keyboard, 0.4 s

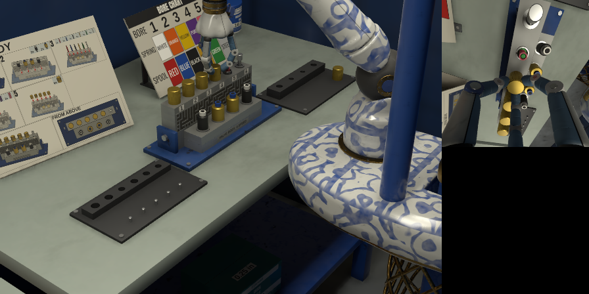R -22 770 1668, -2 100 0, 57 1 -82, 23, tips 0 -20 146, 19 10 146, -16 10 146. Base. Camera 938, 0 52 86, 100 1 0

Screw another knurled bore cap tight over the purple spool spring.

> r2 e2 x15 thumb 0 -5 3 index 6 3 4 middle -6 3 5
